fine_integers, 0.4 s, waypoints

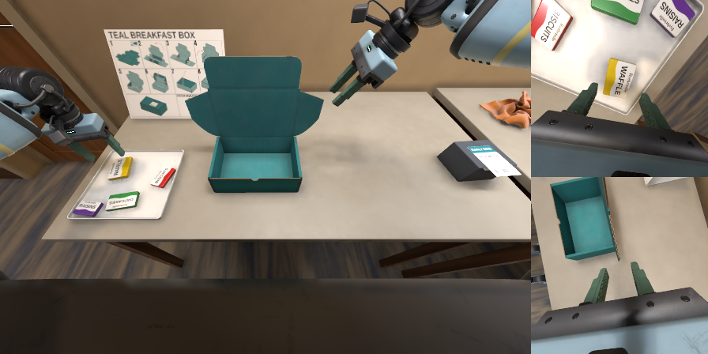R 636 -184 227, 12 47 -87, 99 -3 12, 40. L 565 486 78, 0 0 -100, -25 97 0, 74. Base. Head 0 55. Camera 200 0 479, 57 0 -82, 0 -100 0
63566,-18369,22749,-19872,-19956,-6251,4042,56454,48579,7770,3969,-31148,22,7390,0,0,0,-2,9609

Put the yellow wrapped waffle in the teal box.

63579,-18378,22761,-19861,-20000,-6257,4042,56138,48248,2349,3601,-31182,14,7390,0,-12,1,7,9605
